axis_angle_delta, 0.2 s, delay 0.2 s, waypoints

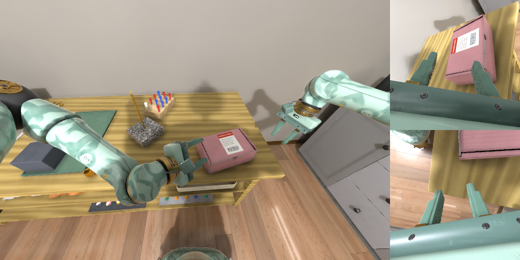R 500 -334 162, -8 21 -97, 88 47 3, 40. L 414 -21 193, 65 -68 -33, -60 -20 -77, 60. Base. Head 0 46. Camera 165 0 549, 69 0 -72, 0 -100 0

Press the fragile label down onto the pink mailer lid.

done
